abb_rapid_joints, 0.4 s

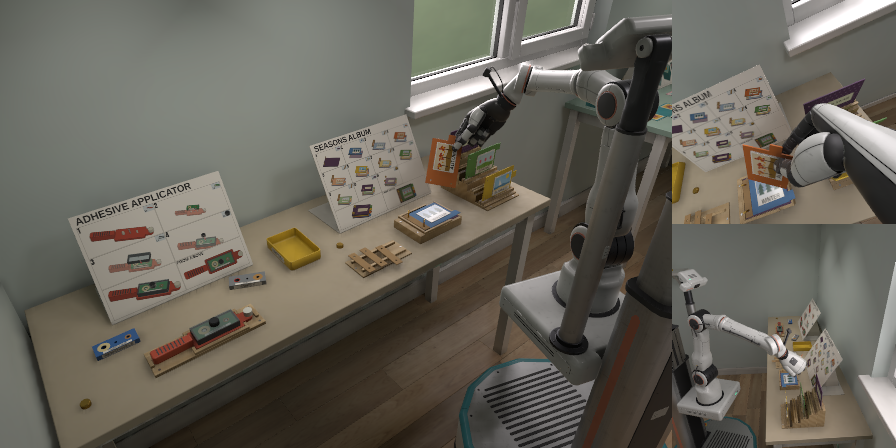R joints 7 1 103 18 69 -6, 593 117 234, -17 73 -66, 88 -20 -44, 0, tips 22 58 176, 23 77 178, 9 63 89, -14 60 80, -31 59 72. Torso joints 378. Base. Camera -716 944 924, 80 -25 -54, -32 -95 -4
MoveAbsJ [7.4,1.2,103.5,17.6,69.1,-5.7], vmax, fine, tool0;
g_MoveTo 0.0;
Set_thumb [21.5,57.7,175.9];
Set_index [23.1,77.0,177.8];
Set_middle [9.0,63.3,89.4];
Set_ring [-14.0,60.1,79.6];
Set_little [-31.2,59.5,72.0];
Set_torso [377.8];
Set_base [0.0,0.0,0.0];

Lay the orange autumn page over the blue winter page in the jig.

MoveAbsJ [6.9,-1.5,108.5,16.1,72.4,9.8], vmax, fine, tool0;
Set_thumb [26.6,95.2,157.6];
Set_index [31.0,40.4,158.1];
Set_middle [8.9,63.2,89.1];
Set_ring [-14.2,60.4,79.4];
Set_little [-30.7,59.5,71.9];
Set_base [0.1,-0.1,0.0];
